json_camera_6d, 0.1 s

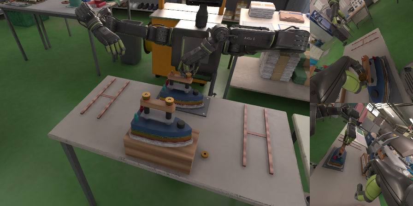R -170 -215 907, 20 78 60, 76 26 -59, 20, tips 16 22 106, 17 71 107, 6 44 74, -10 41 66, -22 39 59. L 157 -137 928, 1 77 64, 100 0 0, 23, tips 19 -27 124, 23 -65 126, 5 -65 125, -10 -43 56, -22 -42 51. Base. Camera 667, 0 -77 -64
{"right": {"position": [-0.170, -0.215, 0.907], "rotation": [0.617, -0.572, 0.541, 0.762, 0.261, -0.592], "gripper": 0.020, "thumb": [0.016, 0.022, 0.106], "index": [0.017, 0.071, 0.107], "middle": [0.006, 0.044, 0.074], "ring": [-0.010, 0.041, 0.066], "little": [-0.022, 0.039, 0.059]}, "left": {"position": [0.157, -0.137, 0.928], "rotation": [0.000, -0.642, 0.767, 1.000, -0.005, -0.004], "gripper": 0.023, "thumb": [0.019, -0.027, 0.124], "index": [0.023, -0.065, 0.126], "middle": [0.005, -0.065, 0.125], "ring": [-0.010, -0.043, 0.056], "little": [-0.022, -0.042, 0.051]}, "base": [0.000, 0.000, 0.000]}

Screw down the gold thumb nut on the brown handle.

{"right": {"position": [-0.170, -0.215, 0.907], "rotation": [0.617, -0.572, 0.541, 0.762, 0.262, -0.592], "gripper": 0.021, "thumb": [0.016, 0.022, 0.106], "index": [0.016, 0.071, 0.107], "middle": [0.006, 0.044, 0.073], "ring": [-0.010, 0.041, 0.066], "little": [-0.021, 0.039, 0.059]}, "left": {"position": [0.157, -0.136, 0.928], "rotation": [0.002, -0.642, 0.767, 1.000, -0.005, -0.006], "gripper": 0.034, "thumb": [0.015, -0.022, 0.124], "index": [0.023, -0.071, 0.126], "middle": [0.006, -0.070, 0.126], "ring": [-0.010, -0.042, 0.059], "little": [-0.022, -0.041, 0.054]}, "base": [0.000, 0.000, 0.000]}
